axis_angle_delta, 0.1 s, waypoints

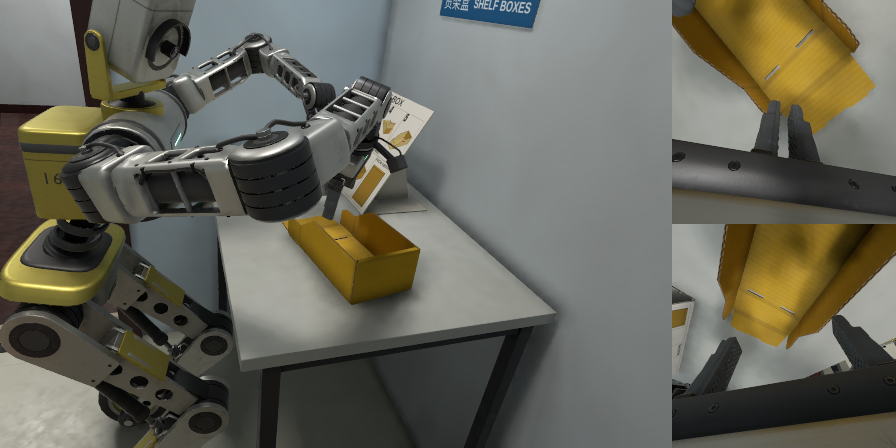R 419 -87 920, -7 30 -95, -50 -84 -23, 98. L 425 57 872, 14 -43 -89, -76 53 -38, 11. Base. Camera 251 -837 1257, 19 87 -46, 98 -16 11

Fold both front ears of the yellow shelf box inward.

right position: -0.8 1.5 -0.3; rotation: 0.43 0.23 -0.88 5.2
left position: -0.8 0.6 -0.7; rotation: 0.28 -0.35 -0.89 5.4; gripper: 0.9
base: 0.0 0.0 0.0
